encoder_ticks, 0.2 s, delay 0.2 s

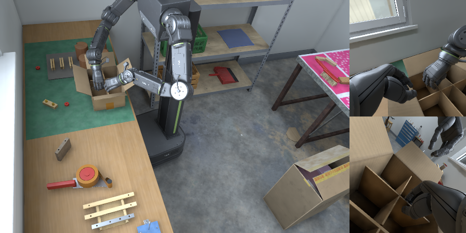R joints 28 31 -67 86 66 -43 -44, 399 -44 105, 0 1 -100, 16 99 1, 0, tips 12 34 104, 18 45 104, 4 45 103, -10 58 102, -23 59 92. L joints 14 50 -57 122 18 -42 71, 378 74 222, -8 -49 -87, -99 16 0, 7, tips 17 -29 105, 18 -49 105, 3 -49 105, -11 -50 102, -23 -57 92. Torso joints 924. Base. Camera 730 1180 1336, -39 -52 -76, -87 48 12
2366,2401,1290,3030,2793,1559,1552,0,12,34,104,18,45,104,4,45,103,-10,58,102,-23,59,92,2207,2611,1399,3434,2256,1568,2851,7,17,-29,105,18,-49,105,3,-49,105,-11,-50,102,-23,-57,92,924,0,0,2048

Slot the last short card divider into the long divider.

2365,2401,1290,3029,2793,1559,1552,26,9,18,104,18,57,104,4,59,103,-10,58,102,-23,59,92,2207,2611,1399,3435,2256,1568,2851,8,17,-29,105,18,-49,105,3,-49,105,-11,-50,102,-23,-57,92,924,0,0,2048
